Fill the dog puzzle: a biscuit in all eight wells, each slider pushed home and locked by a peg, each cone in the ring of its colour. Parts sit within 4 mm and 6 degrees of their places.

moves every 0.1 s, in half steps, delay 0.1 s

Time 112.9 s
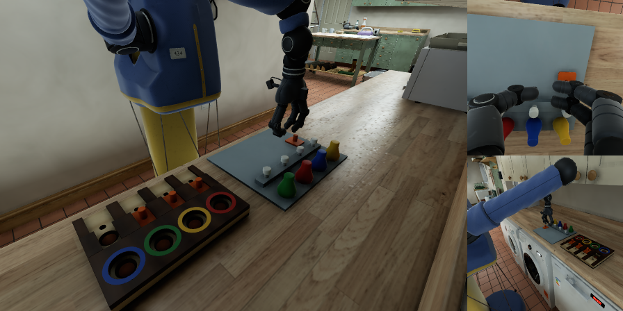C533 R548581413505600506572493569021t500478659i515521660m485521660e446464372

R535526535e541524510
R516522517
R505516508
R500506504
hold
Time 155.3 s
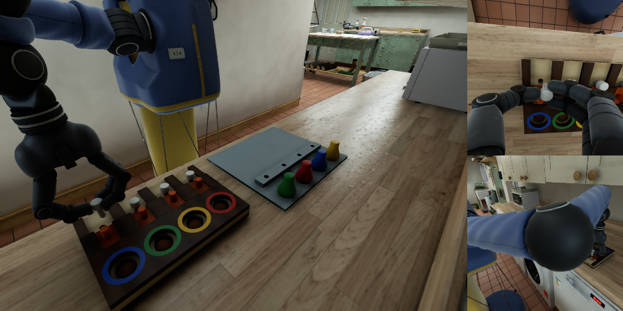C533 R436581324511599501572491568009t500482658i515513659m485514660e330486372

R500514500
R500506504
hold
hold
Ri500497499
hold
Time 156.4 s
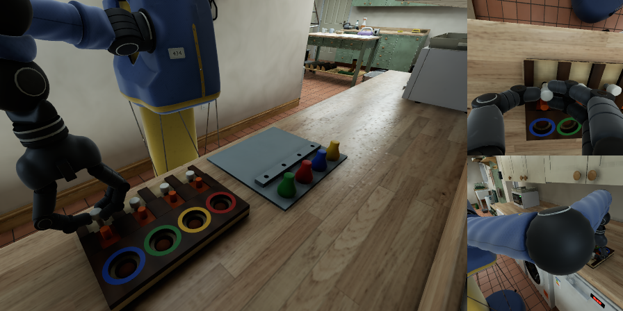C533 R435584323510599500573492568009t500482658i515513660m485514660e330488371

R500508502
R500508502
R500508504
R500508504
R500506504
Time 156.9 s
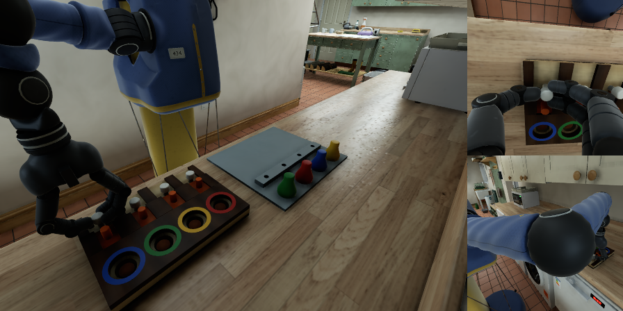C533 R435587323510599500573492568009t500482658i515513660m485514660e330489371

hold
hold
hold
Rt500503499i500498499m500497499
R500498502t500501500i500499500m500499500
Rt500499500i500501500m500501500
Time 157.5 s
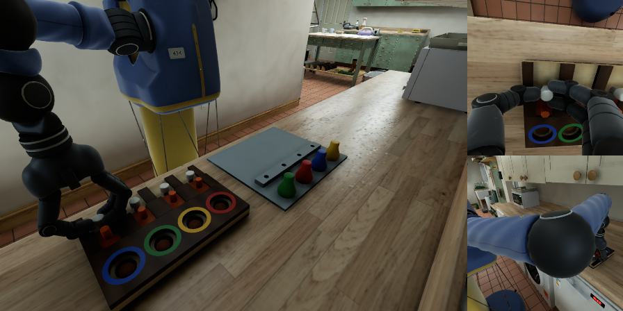C533 R435589323510599500573492568010t500482658i515513660m485515660e330489371

Rt500498500i500503500m500502500
Rt500496500i500504500m500504500
R500496504t500494500i500507500m500506500
R500484504t500493500i500509500m500508500
R502468504t500497500i500507500m500506500
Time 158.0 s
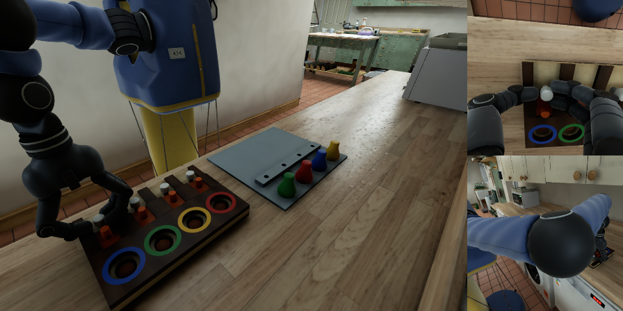C533 R435589323510599500573492568020t500477658i515519660m485520660e330489371

R510450505t500499500i500504500m500503500
R521440508i500501500e516472499
R537446515
R554460519
R554478519
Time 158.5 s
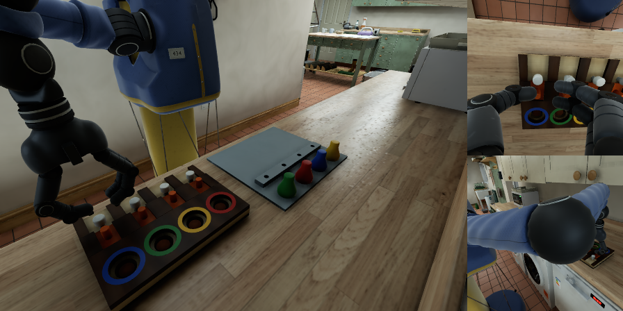C533 R441577325511599500573492568027t500474658i515524660m485524660e333484371

R546490516
R529494511
R515494509
R505496506
hold
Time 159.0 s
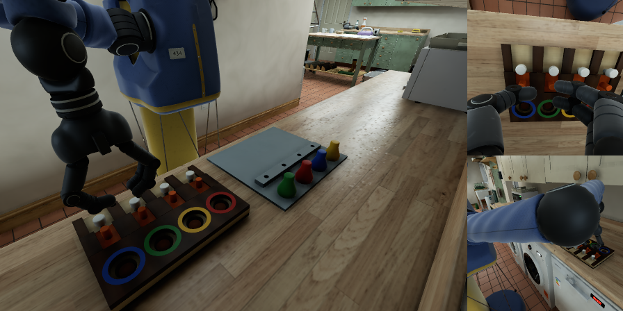C533 R450575328510599500573492568027t500474658i515524660m485524660e340480368

hold
Rt500498503i500502503m500503503
Rt500485513i500516513m500517513
Rt500463520i500540520m500541520
Rt500447516i500551515m500551515
Rt500450505i500545505m500544505
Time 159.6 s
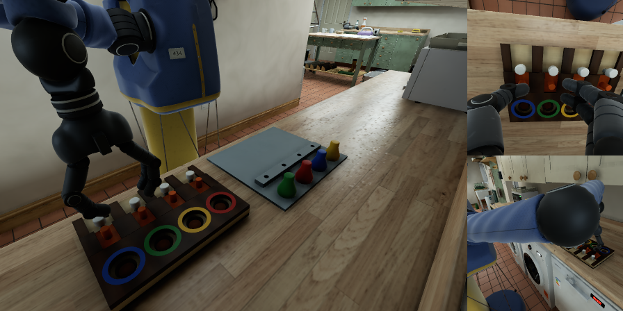C533 R450575328511599500573492568078t500450676i515551678m485551678e340481368

Ri500525499m500525499
Rt500486497i500516498m500515498
Rt500495499
hold
hold
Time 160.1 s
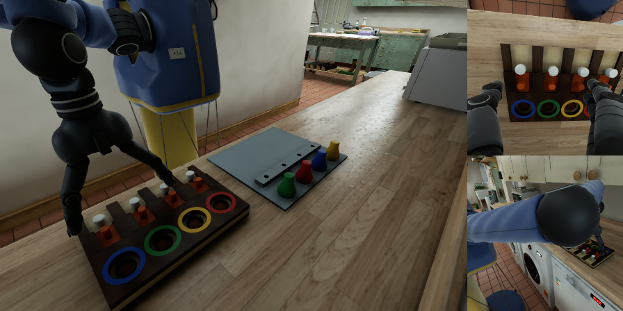C533 R450575328511599500573492568152t500408677i515591678m485590678e340481368

R504488504t500509500i500491500m500492500
R515480507t500512500i500487500m500488500
R540478517498500498500t500511499m500490499e528484494
R566482524496500498500t500509499i500491499m500491499e543478488
R589486530494498497500t500507499i500490499m500490499e557478485
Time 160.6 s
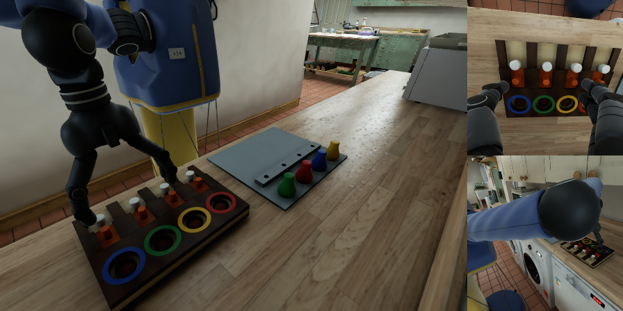C533 R455572330511599499573492568136t500420677i515578679m485578678e343479368

R601490533492498495500t500507500i500489500m500489500e561484483
R601494535491500493500t500506500i500489500m500488500e561486485
R601494535491500493500t500507500i500488500m500488500
R602498537491500491500t500507500i500488500m500488500
R604498537491500491500t500508500i500488500m500488500
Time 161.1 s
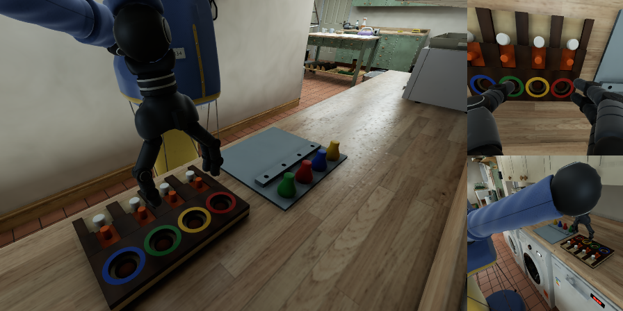C533 R481571338515599493572494569107t500431677i515561678m485561678e360472364

R603496535491500491500t500508500i500488500m500488500e571490488
R603496535489500491500t500509500i500488500m500488500e574486492
R603496535489500491500t500509500i500488500m500488500e576490493
R601498535491500491500t500510500i500488500m500488500e578496493
R601498535491500493500t500509500i500488500m500488500e582496495
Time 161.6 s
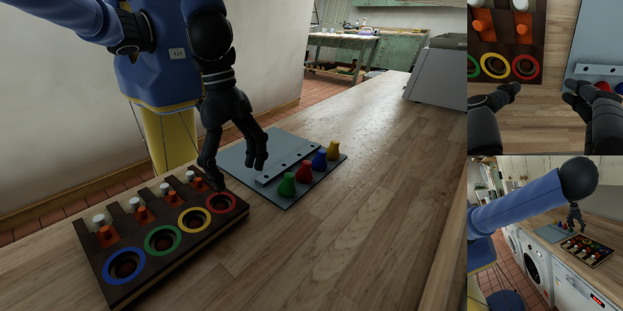C533 R509571346522596484572495569077t500444677i515543678m485543678e381468361

R599498535491500493500t500512500i500488500m500488500e584498497
R591502532493500493500t500512500i500489500m500489500e576502499
R579506525495500494500t500512500i500495500m500495500
R556512519496498496500t500512500i500496500m500496500
R537516515t500512500
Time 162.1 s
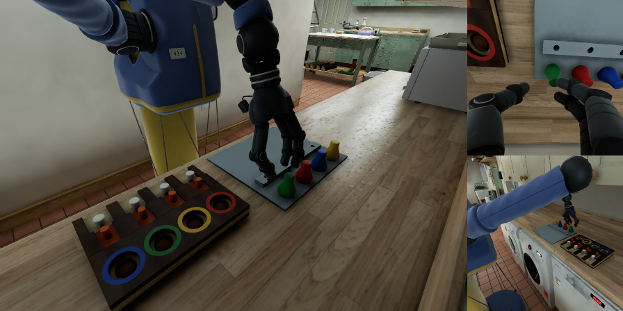C533 R532573354526594480572495570046t500461677i515529678m485529678e403467361

R517514509t500501499i500496499m500497499
R507510505500500498500t500503499i500495499m500495499
R500504502t500501500i500499500m500499500
Rt500506500i500498500m500498500
Rt500509498i500496499m500496499
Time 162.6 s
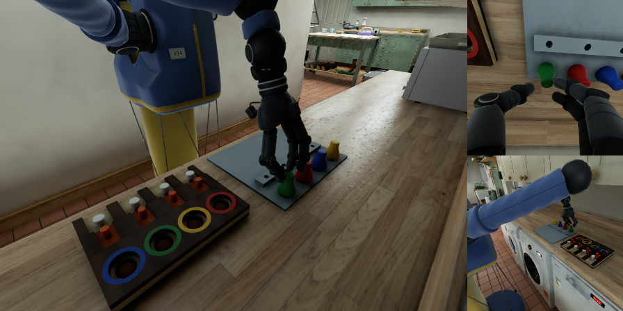C533 R536576355527594479571495570034t500469676i515525678m485525678e408469361

Rt500502500i500502500m500502500
hold
Ri500504501m500504501
Rt500499501
hold
R500498504t500503500i500496500m500496500
R500508504t500505500i500495500m500495500
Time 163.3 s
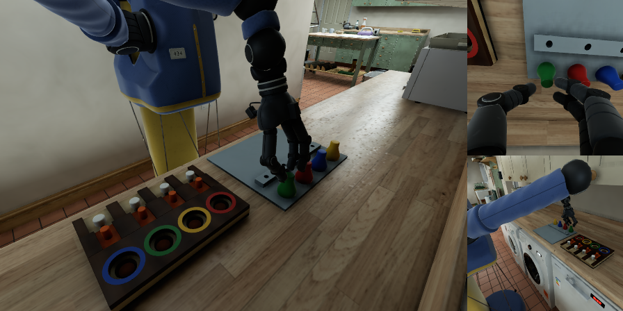C533 R536576355527594479571495570033t500472676i515527678m485527678e408469360

R498518504i500495500
R498522504t500504500i500495500m500495500
R498520504t500505500i500495500m500495500
R500512504i500495500m500495500
R500504504t500504500i500495500m500495500e502502500
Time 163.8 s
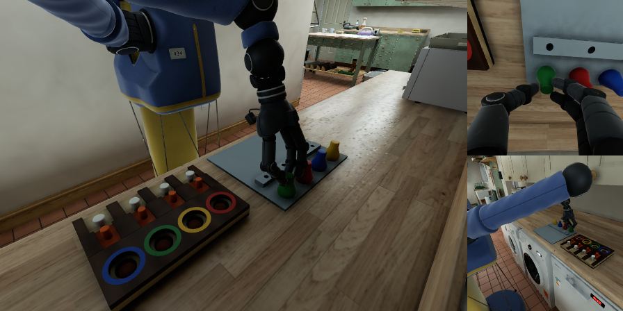C533 R536581355527594479571495570020t500478676i515520678m485520678e408471360

Rt500502499i500499499m500499499
Rt500505498i500497499m500496499
R500500502t500509496i500494497m500494497
R500496502m500493497
R498484502t500509497i500493498m500492498
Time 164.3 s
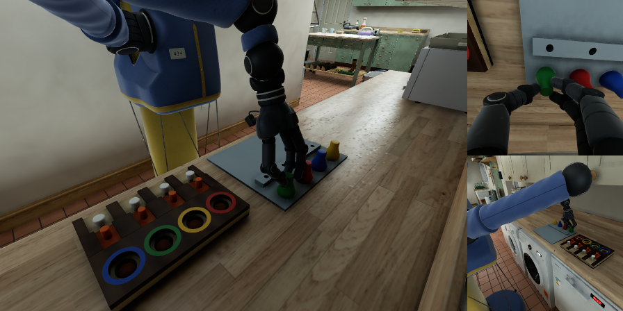C533 R536582355527594479571495570016t500480676i515518678m485519678e408471360

R494468501m500493498
R477450490
R454444476
R430454462e422490501
R416470453e410500500
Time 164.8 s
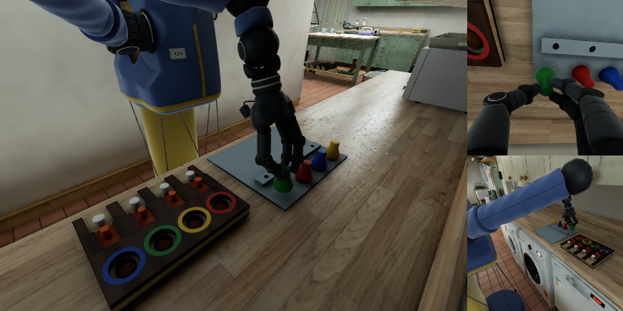C533 R531573352527594479571495570016t500480676i515518678m485518678e401468360

R409484448e405512498
R409494446e406518500
R407498446
R407496448
R407496448e410526508
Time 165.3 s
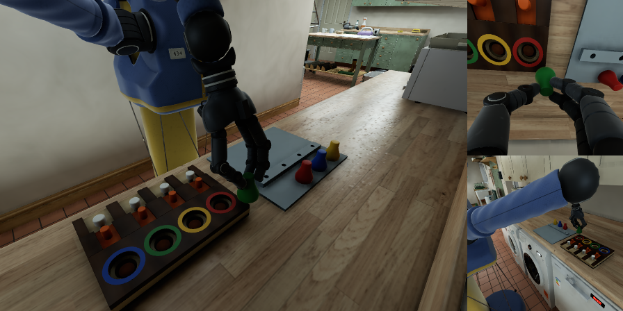C533 R507570338528594479571495570016t500480676i515518678m485518678e376470361

R407498448e415524512
R409498448e417526513
R411498450e421532513
R415500451e429530514
R426502458e439526513
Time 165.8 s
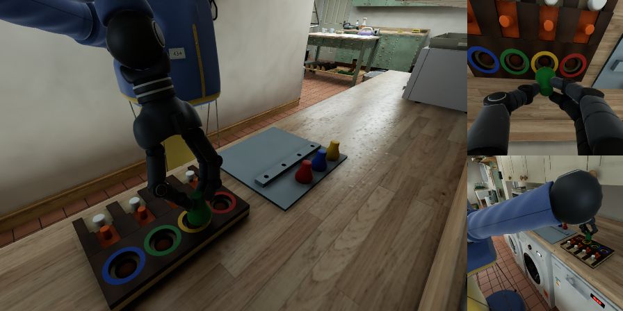C533 R483570323528594479571495570015t500480676i515518678m485518678e353477364

R443506467e455524510
R458510476e466520507
R475512488e482514504
R492508497500500500500
hold
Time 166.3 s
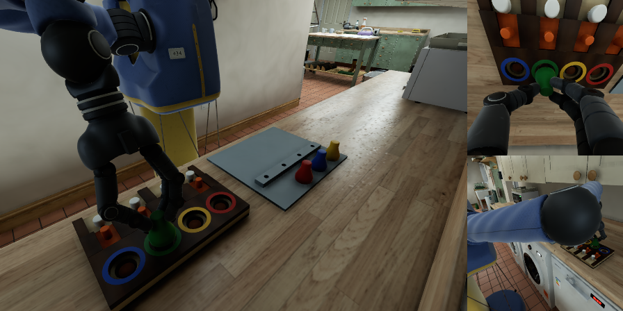C533 R468573314527594479571495570015t500480676i515518678m485518678e342482367

R500498504
hold
hold
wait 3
R500498504
R501500506
